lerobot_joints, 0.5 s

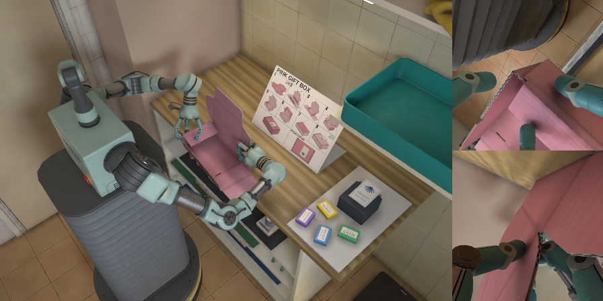R joints 33 30 -22 70 144 -96 -139, 533 -139 900, 5 98 -20, -99 7 9, 0, tips 0 -10 144, 3 3 141, -7 3 143. L joints 58 27 -63 96 134 -126 -10, 411 79 878, -38 -24 -89, 41 82 -40, 66, tips 0 39 147, 38 -21 147, -35 -20 147. Torso joints 384. Base. Camera -184 -1024 2191, 38 53 -76, 77 -63 -5
{"right_j1.pos": 33.1, "right_j2.pos": 30.0, "right_j3.pos": -22.3, "right_j4.pos": 69.5, "right_j5.pos": 143.5, "right_j6.pos": -96.5, "right_j7.pos": -139.4, "right_grip.pos": 0, "right_thumb_x.pos": 0.0, "right_thumb_y.pos": -10.0, "right_thumb_z.pos": 143.7, "right_index_x.pos": 2.7, "right_index_y.pos": 3.4, "right_index_z.pos": 141.2, "right_middle_x.pos": -7.4, "right_middle_y.pos": 3.4, "right_middle_z.pos": 143.0, "left_j1.pos": 58.1, "left_j2.pos": 26.7, "left_j3.pos": -62.7, "left_j4.pos": 96.1, "left_j5.pos": 134.2, "left_j6.pos": -126.2, "left_j7.pos": -9.8, "left_grip.pos": 46, "left_thumb_x.pos": 0.0, "left_thumb_y.pos": 38.9, "left_thumb_z.pos": 146.7, "left_index_x.pos": 38.2, "left_index_y.pos": -20.9, "left_index_z.pos": 146.6, "left_middle_x.pos": -34.7, "left_middle_y.pos": -20.2, "left_middle_z.pos": 146.7, "t1.pos": 384.2, "forward.pos": 0.0, "left.pos": 0.0, "turn_left.pos": 0.0}

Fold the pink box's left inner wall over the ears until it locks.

{"right_j1.pos": 32.9, "right_j2.pos": 30.0, "right_j3.pos": -22.6, "right_j4.pos": 68.9, "right_j5.pos": 143.2, "right_j6.pos": -96.8, "right_j7.pos": -139.5, "right_grip.pos": 5, "right_thumb_x.pos": 0.0, "right_thumb_y.pos": 6.4, "right_thumb_z.pos": 133.8, "right_index_x.pos": -11.8, "right_index_y.pos": -6.8, "right_index_z.pos": 128.9, "right_middle_x.pos": 12.6, "right_middle_y.pos": -6.9, "right_middle_z.pos": 128.3, "left_j1.pos": 58.2, "left_j2.pos": 26.3, "left_j3.pos": -62.9, "left_j4.pos": 95.9, "left_j5.pos": 134.5, "left_j6.pos": -126.0, "left_j7.pos": -9.7, "left_grip.pos": 44, "left_thumb_x.pos": 0.0, "left_thumb_y.pos": 39.2, "left_thumb_z.pos": 146.2, "left_index_x.pos": 34.4, "left_index_y.pos": -19.2, "left_index_z.pos": 147.0, "left_middle_x.pos": -35.1, "left_middle_y.pos": -19.2, "left_middle_z.pos": 146.7, "t1.pos": 383.9, "forward.pos": 0.0, "left.pos": 0.0, "turn_left.pos": 0.0}
